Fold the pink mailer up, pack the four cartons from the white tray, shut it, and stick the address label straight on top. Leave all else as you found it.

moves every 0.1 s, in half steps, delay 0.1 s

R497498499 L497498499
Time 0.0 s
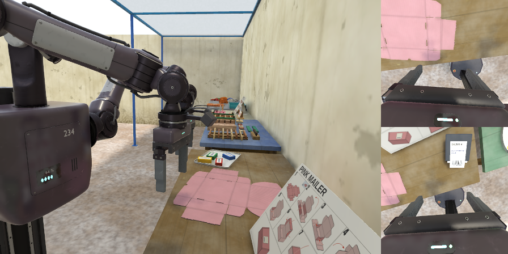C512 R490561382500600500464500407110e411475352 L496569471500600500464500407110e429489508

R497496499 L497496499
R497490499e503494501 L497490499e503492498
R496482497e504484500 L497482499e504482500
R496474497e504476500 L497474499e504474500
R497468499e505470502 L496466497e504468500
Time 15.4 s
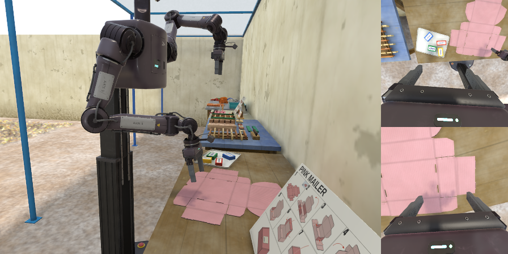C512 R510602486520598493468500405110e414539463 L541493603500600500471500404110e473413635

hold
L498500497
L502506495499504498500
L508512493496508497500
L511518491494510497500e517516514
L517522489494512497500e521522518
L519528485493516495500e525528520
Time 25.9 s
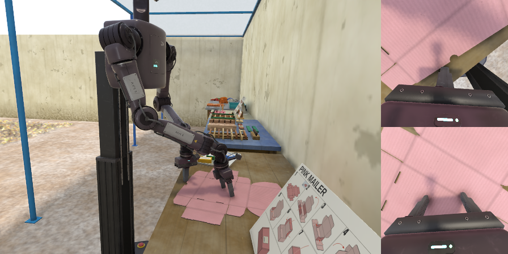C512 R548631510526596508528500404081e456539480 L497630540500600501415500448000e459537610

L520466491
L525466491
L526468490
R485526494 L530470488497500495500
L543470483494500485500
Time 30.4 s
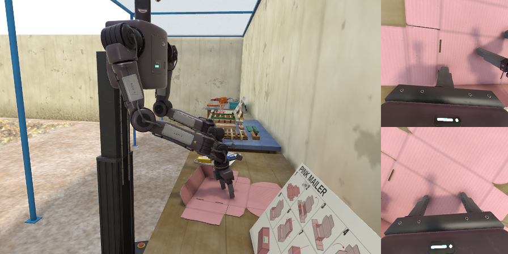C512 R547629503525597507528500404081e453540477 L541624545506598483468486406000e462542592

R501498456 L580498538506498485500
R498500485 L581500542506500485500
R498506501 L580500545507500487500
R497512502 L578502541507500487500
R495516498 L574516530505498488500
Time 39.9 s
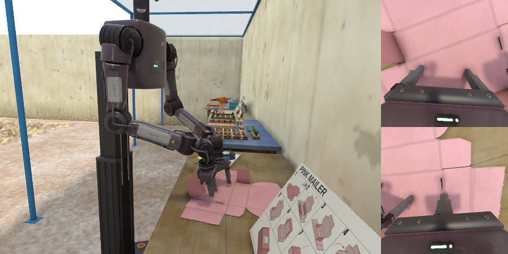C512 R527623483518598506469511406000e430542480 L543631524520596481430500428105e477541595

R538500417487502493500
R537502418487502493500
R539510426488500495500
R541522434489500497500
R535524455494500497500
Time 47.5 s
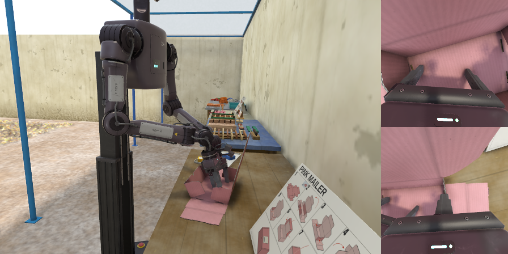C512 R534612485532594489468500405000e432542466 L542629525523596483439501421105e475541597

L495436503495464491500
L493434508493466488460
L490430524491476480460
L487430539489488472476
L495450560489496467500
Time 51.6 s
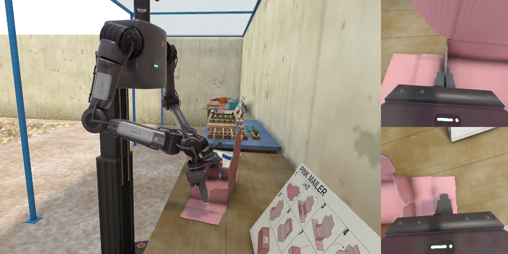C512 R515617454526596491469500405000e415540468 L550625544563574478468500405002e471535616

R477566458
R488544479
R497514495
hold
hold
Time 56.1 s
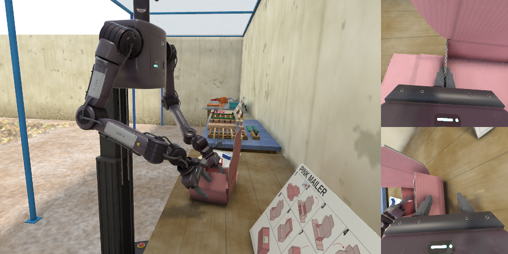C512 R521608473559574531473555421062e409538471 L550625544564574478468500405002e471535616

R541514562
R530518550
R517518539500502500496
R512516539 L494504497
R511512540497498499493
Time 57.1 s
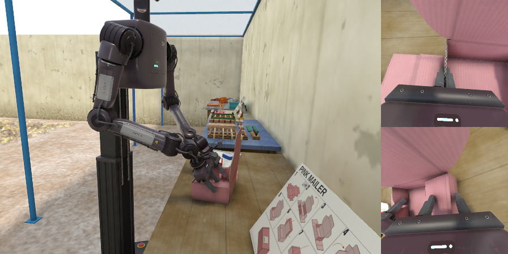C512 R531615491555582515470536412047e415540479 L551625545564573479469500405002e471535615

R501518497467500511496
R501516497467500511500
R498518497470500512497
R497526495475500509500
R498536497483500507500
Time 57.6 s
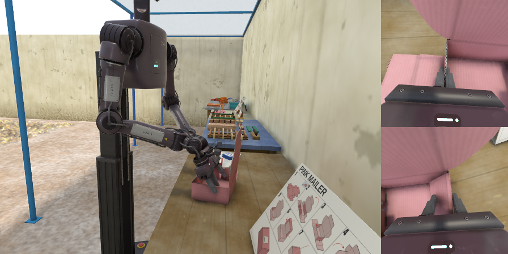C512 R531619490546588490468506406040e423542475 L550625545564573479469500405002e471535615

R497542495
R497540495
R495526496
R495510496500500500460
R493502488
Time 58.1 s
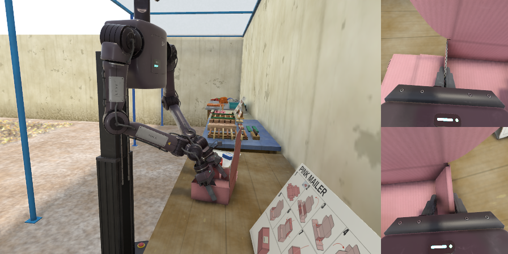C512 R531627490544588485468500405040e429542476 L550625544565573479469500405002e471535616

R494500481
R498498480
R499498482
R498498488
hold
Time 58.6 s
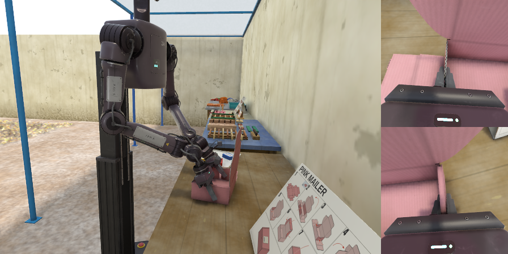C512 R530628486544589486468501405009e427542475 L550625544564573479468500405002e471535615

R503494501
hold
hold
R503498501499502498509
R503506501
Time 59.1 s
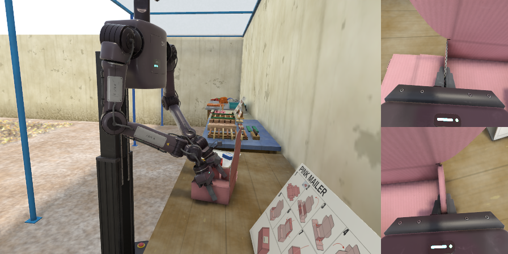C512 R530627486544588485468499405009e427542474 L550625544564573478469499405002e471535615

R500512500
R500514500
R499520498
R499524498498502501500
R499528498496502500500
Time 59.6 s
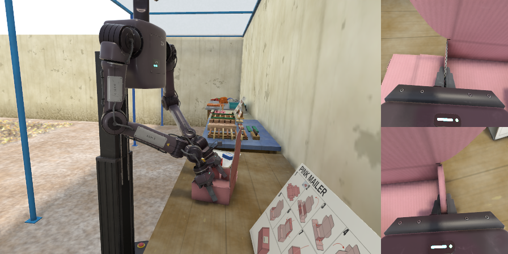C512 R531628486544588485468500405010e428542475 L550625544565573479469500405002e471535615

R498534497494502501500
R498538497495502503509
R498538497495502503500
hold
hold
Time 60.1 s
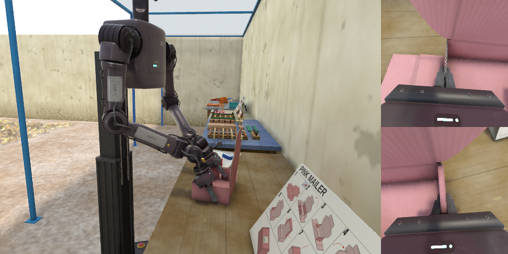C512 R531629486544588484469498405010e429542475 L550625544565573479469500405002e471535615

hold
hold
hold
hold
R499516498499502498490
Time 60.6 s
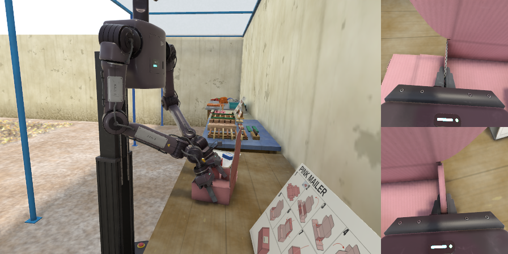C512 R531629486544588484469498405010e429542475 L550625544565573479469500405002e471535615

R499502498502502499500 L495504498501502502538
R500498500501502497500
R500498500 L496504500
hold
hold
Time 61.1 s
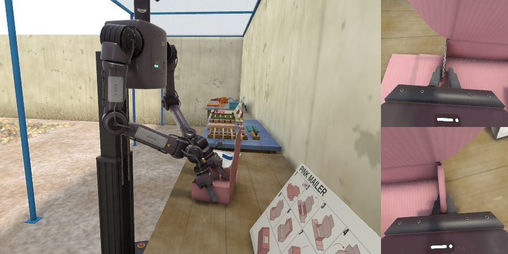C512 R531629486544589485469500405009e428542475 L550626544564574479468500405027e471535615

hold
L497494502501502502500
L490460503503502510500
L487420505504500516494
L483410507508500523500
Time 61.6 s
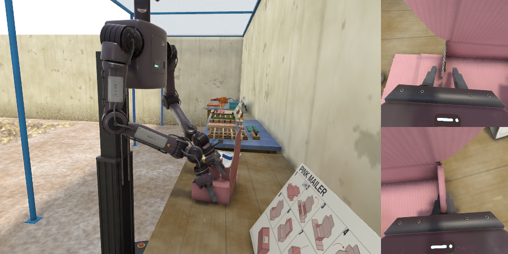C512 R531629486544588485468500405009e428542475 L549620544559578479467500406040e471534618

R497500495 L483422511511500528477
R489500472 L488452520510500531500
R479500445 L495484528511500533474
R475500434500500500500 L500510541513500532500
R476498433 L509528552511500528500
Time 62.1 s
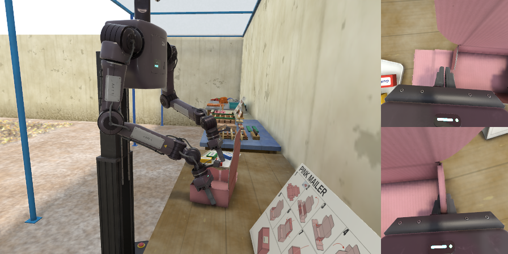C512 R527629477544589485468500405009e423542471 L547607552533594489467500405000e467534619

R477498435 L518548561505500518500e513512474
R479498441 L526564563502500508500
R487500464 L524576551
R494502490 L515580531
L507550512
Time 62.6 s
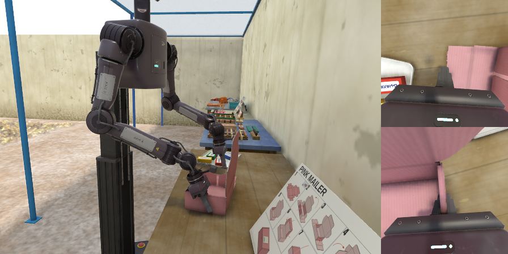C512 R524629465544588485468500405009e418540467 L552623565524597491467500405000e471535616

L499514503
hold
hold
R499500498
R499500498 L500500500
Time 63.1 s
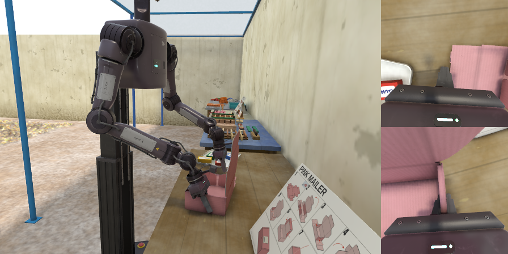C512 R523629465544589485468500405009e418540467 L552628566525597491467500405000e472535615

L499506498
L497514495
L496518493
L495514491
L496508493
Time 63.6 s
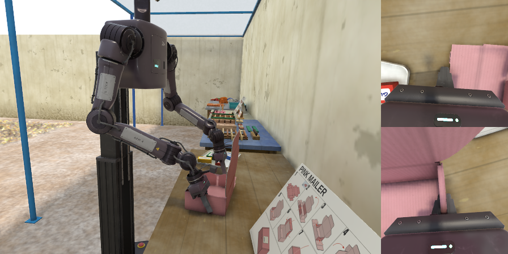C512 R523629465544589485468500405009e418540467 L552631565525597492467500405000e473536614

L497502495
L495502491
L494502485
L492502482
hold
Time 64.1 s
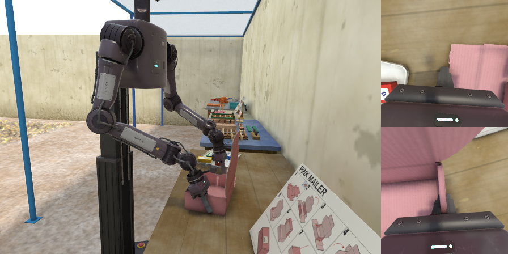C512 R523629465544589485468500405009e418540467 L552631565525597492468501405000e474536614

L495496487490502503500
L495484487479502507500
L495474491469500510500
L494472494465500511500
L494476494466500512500
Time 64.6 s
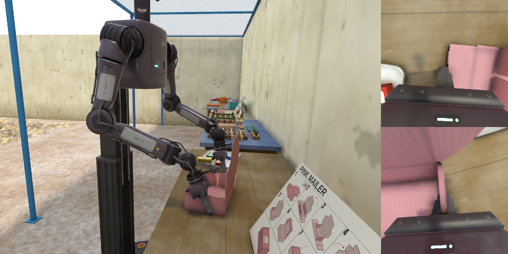C512 R523629464543589485467500405009e418540467 L552628563520595477468484407000e472536613

L494480494467500511500
L495482491467500511500
L495484491467500511500
L495486491467500511500
L494488490467502511500
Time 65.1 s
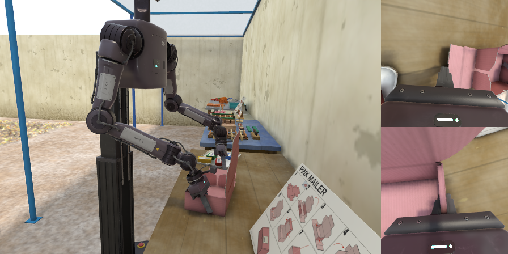C512 R523629464543589485468500405009e418540467 L551623562510585448472452417000e475536612

L492490482471500509540
L488494470475500509540
L487486457487500505540
L491464448503500498540
L491452450515498489540
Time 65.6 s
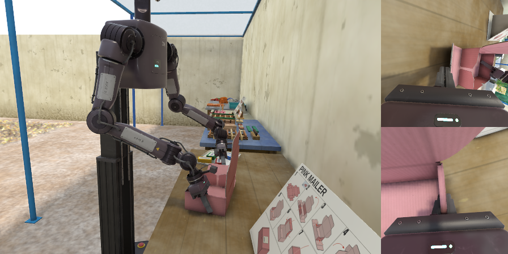C512 R523629465543589485467500405009e418540467 L549619555504573432476435428009e481536609

L483456466517494481540
L477468467510488476532
L475478459500484475500
L482480448495486478500
L485480435497490486500
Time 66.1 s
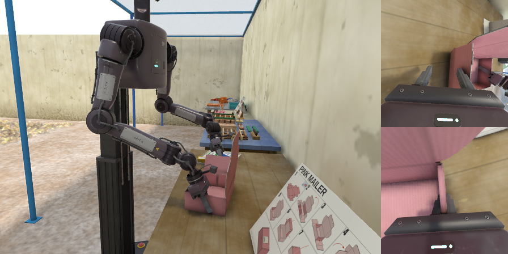C512 R523629464544589485468500405009e418540467 L545609543525575439473445421062e458538608

L488492424
L493506422498498497500
L493516433499500498500
L489518451
L487516459500500500496
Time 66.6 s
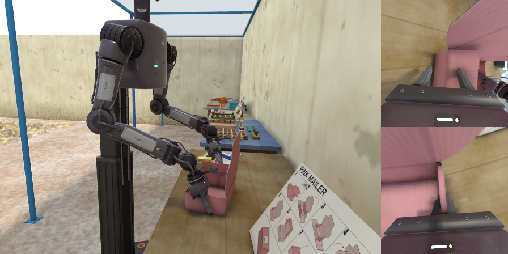C512 R523629464543589485466500406009e419540467 L543611525529574439473446421062e456540599

L485514460
L486514467507500496493
L494514485520500491500
L498514497529500491489
L501516502533500489500
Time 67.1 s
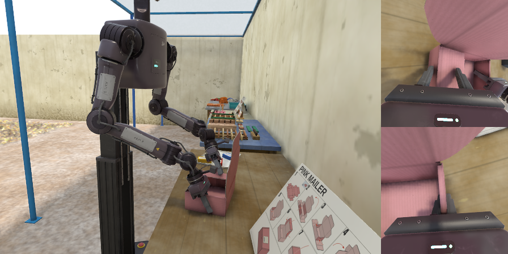C512 R523629464543589484467500406009e419540467 L541614519532578447471455416052e455540596

R499498503498498497500 L500516500533500489496
L501514502533500489500
L500516500533500489496
L501518502533500489500
R502498503 L501524502529500491496
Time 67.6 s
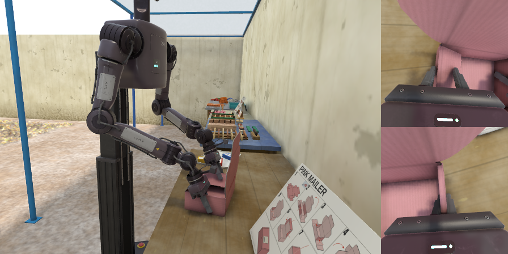C512 R523629464543589484466499406009e419540467 L541617519541587473468486406044e459541596

L502532503521500493500
L499542503511500496500
L499548503504500500500
L497540504
hold
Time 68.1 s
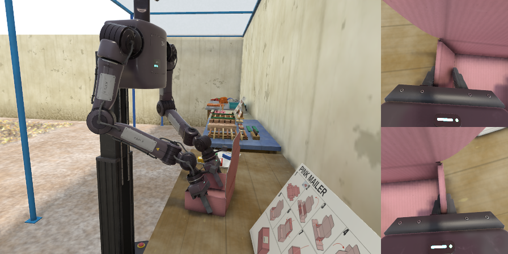C512 R523629464543589484467500406009e419540467 L542626519545588485468500405040e466542592

L498508508500500500490
L503506517500500500490
L505504522501500502490
L508500518
L509496511500500500469
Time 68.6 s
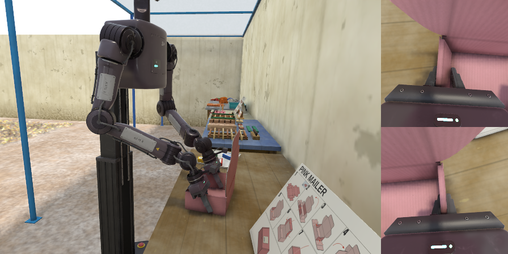C512 R524629465544588485468500405009e419540467 L543628521544588484467500406030e466542593

L505496509
L502498508
hold
hold
hold
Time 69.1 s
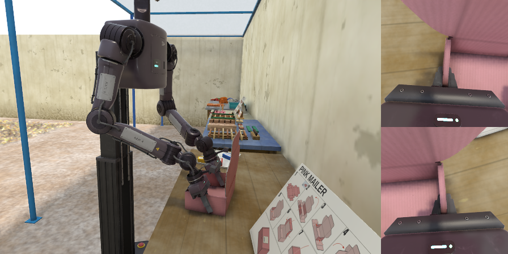C512 R523629465544588484467500406009e418540467 L544627523544588485468500405009e466542593

hold
L497506499499500498509
L497514499
L497516499
L498522501
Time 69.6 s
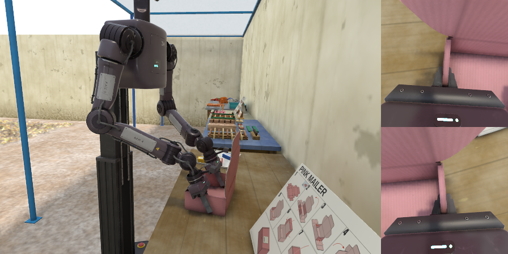C512 R523629464543589484466499406009e419540467 L544628522543589485467500406009e467542593

L498524501501500497500
L497528502503498498500
L497534504505498497500
L497538504506500499509
L497538504
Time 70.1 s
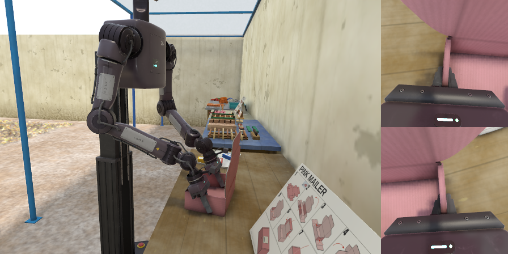C512 R523629464543589484466499406009e419540467 L544629522545588485467501406010e467542592

hold
L497532504
hold
L497532504503498496490
L497522504501498497500
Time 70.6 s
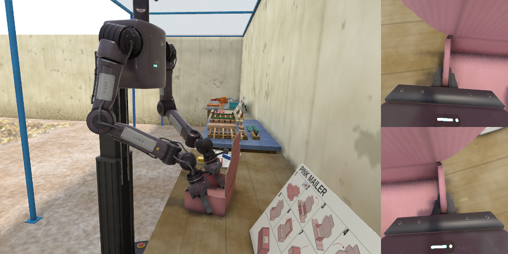C512 R523629464543589484466499406009e419541467 L544629522544589486466502406010e468542592

R502498503500496496521 L497504504497498499520
L497498504
L498496501
hold
R497502499499500498500
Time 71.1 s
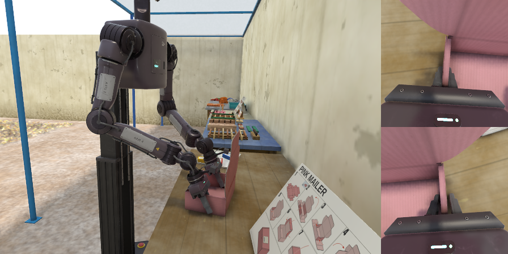C512 R524629465544589485467500405030e418541467 L544629522544589485467500406011e467542592

hold
R499502498499500498505 L501500502499500498504
R494476501501500502500 L495482503499500503500
R481438504503500510504 L487452505502500508503
R475410505505500513500e467490486 L480430504503500510500
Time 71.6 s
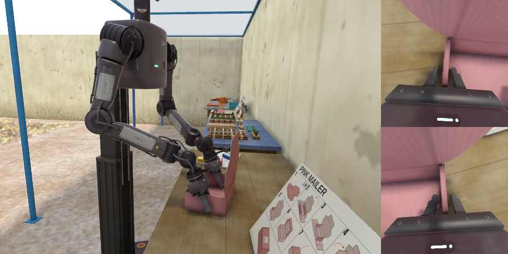C512 R522625465542589485467500405039e417540467 L543626523543589485467500406037e466542593

R473404506505498513500e472490491 L479426507504500511503
R476418493504490511500e475494509 L479426507504500511500
R483440473503478510503 L481426506504500511506
R487464459503470505500 L484448532503498510500
R487478452503466501500 L489478575504496507506
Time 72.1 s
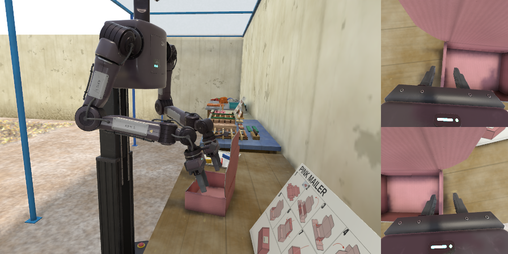C512 R517604462534594493479500402042e409538468 L537605525533594488467500406046e463541599

R487486452502466499500 L490498602503494505500
R489488456502466499500 L490502609500494504506
R491488455503466501500 L490506606500494504500
R490488453503466501503 L492508605503494505505
R490490453502466499500 L492512605503494505500
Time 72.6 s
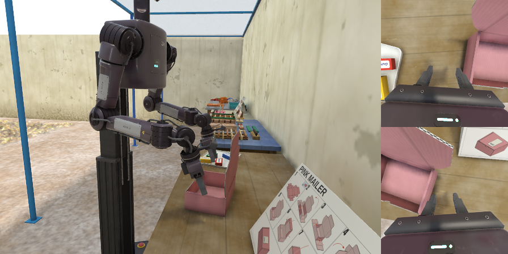C512 R514600449534594506511503401042e416540481 L535605552529595491472499404063e446537604

R490490453502466499500 L490514606503494505500
R490492462503470501500 L491512590502494503500
R493492474503480501500 L493510561501496502500
R497492479500486500500 L495508544501498502500
R509486472495488496500e477494414 L494508542501498502500
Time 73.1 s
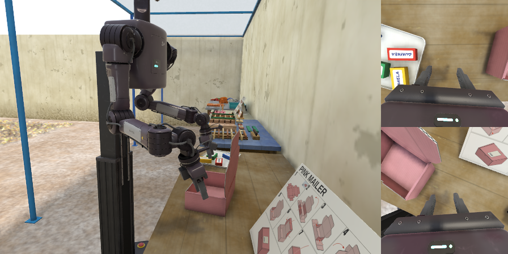C512 R512598438532593517536504407045e433542477 L533608575525597494476500403063e434534597

R505488476498486497500e433478354 L494508542501498502500
R483502494504488503500e434466365 L492508552502496503500
R479508503505494504500e466478430 L490514577500494504500
Re491494480 L488520598500494504500
L489522607501494506500
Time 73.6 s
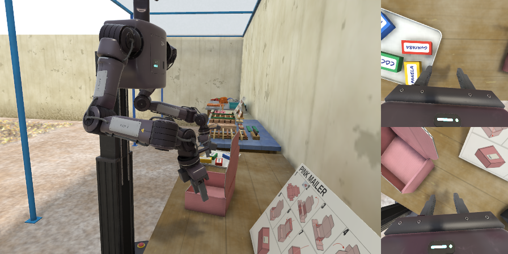C512 R511597434530593520544505410045e423538452 L531612594522597495480500402063e434535591

L487522608501494506500
L485520605501494506500
L485514584503494505500
L491506542
hold
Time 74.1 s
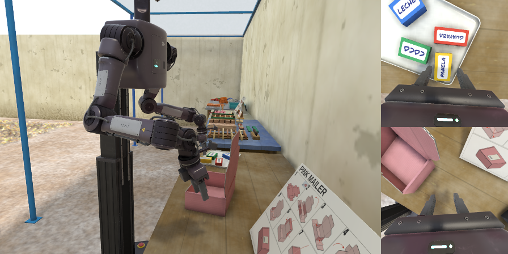C512 R511597435530593520544505410045e423538452 L528617617517598497485500401063e440537592

hold
hold
hold
hold
L499500503
R497498502 L497500504
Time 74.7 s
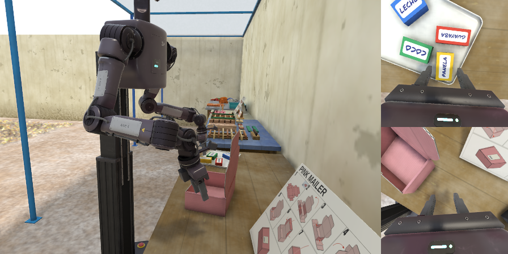C512 R511597435530593520544505410045e423538452 L528617617517598498485501401063e440537593

L499500503
R498498501
hold
L498502501
L497516504500498500500
L498532508500496500500
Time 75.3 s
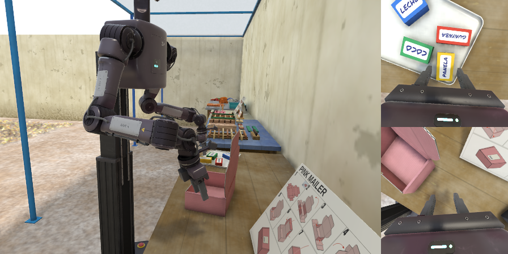C512 R511597435530593520544505410045e423538452 L528617617517598498485501401063e440537593

L498540505500496500500
L499540503
L498536501
L498532501
L498518501
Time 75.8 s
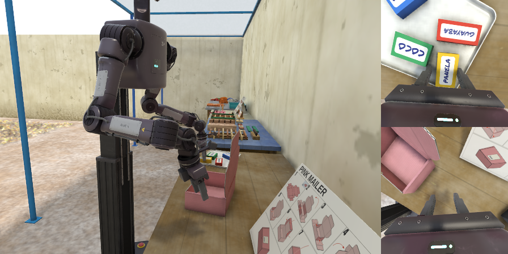C512 R511597435530593520544505410045e423538452 L528627618517599498487500401063e442537596

hold
hold
L498498501500500500497
L498498501500500500496
hold
hold
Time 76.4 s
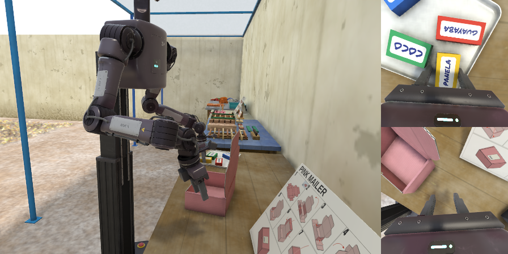C512 R511597435530593520544505410045e423538452 L528630618517598498487501401063e442537597

L498500501499500498497
hold
L498500501500500500497
hold
L498500501500500500497
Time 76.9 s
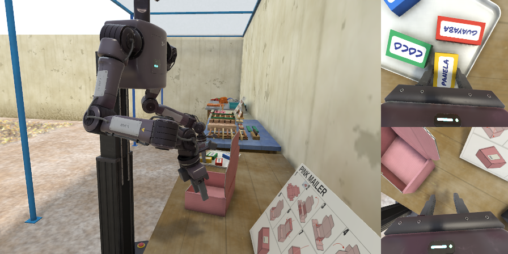C512 R511597435530593520544505410045e423538452 L528630618518598498487500401053e442537597

hold
L498500501500500500497
hold
hold
L498500501500500500496
L498500501500500500508
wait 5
L500478500
L500454500
L500432500
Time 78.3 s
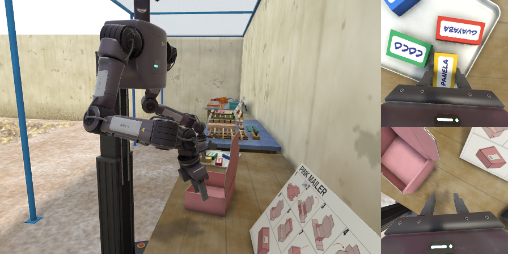C512 R511597435530593520544505410045e423538452 L528628618517598498487500401051e442537597

L499420494
L505430460500502500500
L514446423500504500500
L518456405500504500500
L514462403500506500500
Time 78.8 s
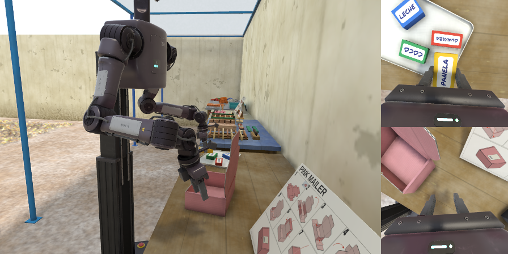C512 R511597435530593520544505410045e423538452 L530609607518598498485501401051e438537588

L512468402498506501500
L512472402497504499500
L510478398499504498500
L504482397500506500500
R498498501 L500486397498506501500
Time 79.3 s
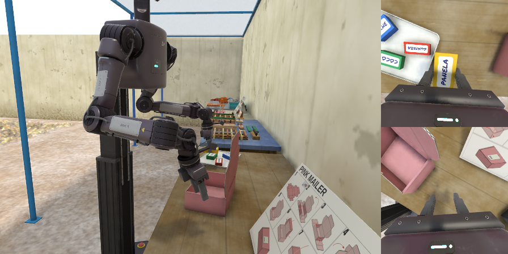C512 R511597435530593520544505410045e423538452 L533602582517598497481501402051e437536592

L500490397497506499500
L497492396
L490494396500504500500
L487496395500506500500
L486496398498506501500
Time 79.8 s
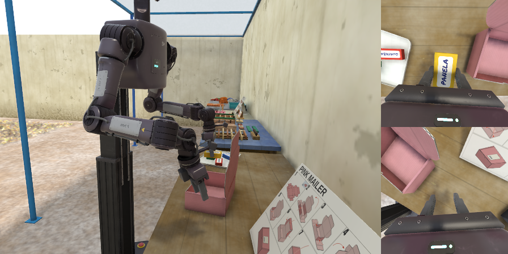C512 R511597435530593520544505410045e423538452 L533600553517598496477501403051e448538603

L485498399498506501500
L483498395
L484500397499504498500
L484502397499506498500
L482504398498506501500
